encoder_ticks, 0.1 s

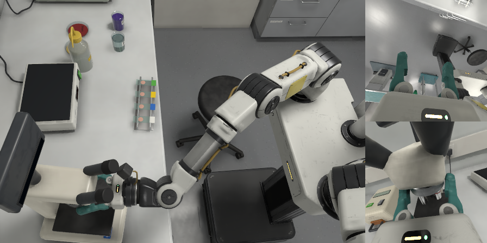R joints -28 71 16 48 50 -52 -54, 713 123 258, 100 -9 -1, -9 -100 0, 72. L joints 8 40 -77 60 -139 -105 112, 370 506 430, 0 0 -100, 0 -100 0, 72. Torso joints 771. Camera 579 327 947, -14 -47 -87, -99 11 10
1730,2855,2225,2599,2614,1455,1433,72,2134,2508,1174,2731,464,858,3320,72,771

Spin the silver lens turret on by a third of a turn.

1729,2858,2222,2596,2611,1452,1436,72,2135,2508,1174,2730,464,858,3320,72,771
